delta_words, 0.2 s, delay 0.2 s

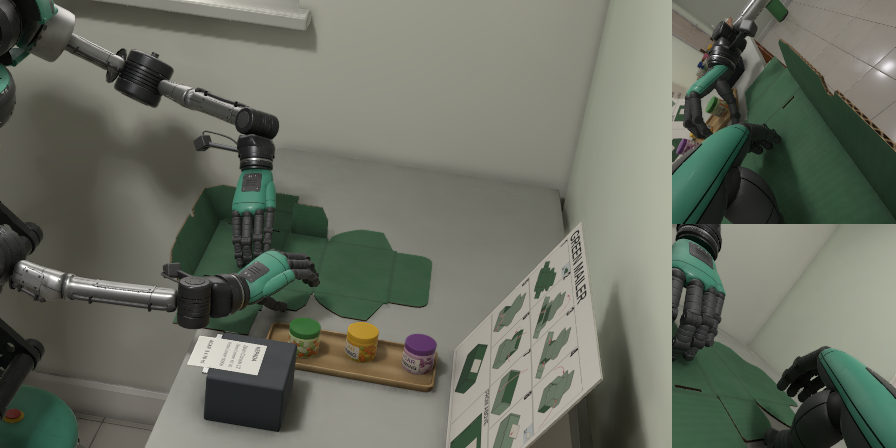R 28 939 1605, 53 67 51, 49 -74 46, 43, tips 13 16 125, 21 74 125, 4 75 125, -12 75 122, -28 77 109. L -50 963 1785, 18 98 -2, 11 0 99, 96, tips 12 14 121, 21 -111 121, 4 -111 122, -12 -112 119, -28 -110 98. Base. Camera 975, 5 45 89, 99 -11 0

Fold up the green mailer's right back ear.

R right 2 up 21 away 6 tipaway 0 close 2t506502500i500500500m499500500r500500500l500500500 L down 10 away 3 tipleft 1 close 1t502497502i500503501m501502500r500500500l500500500 B500500500
